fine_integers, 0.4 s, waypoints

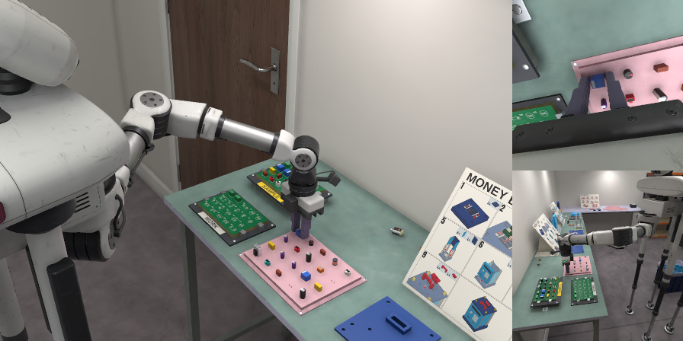R 774 -50 28, 0 0 -100, -15 -99 0, 26. Base. Camera -142 -839 953, 59 61 -53, 72 -69 1
77413,-4962,2813,-31321,2425,-39,2572,0,0,0

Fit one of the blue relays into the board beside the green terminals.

77416,-4959,3305,-31317,2431,-45,0,-11,-6,0
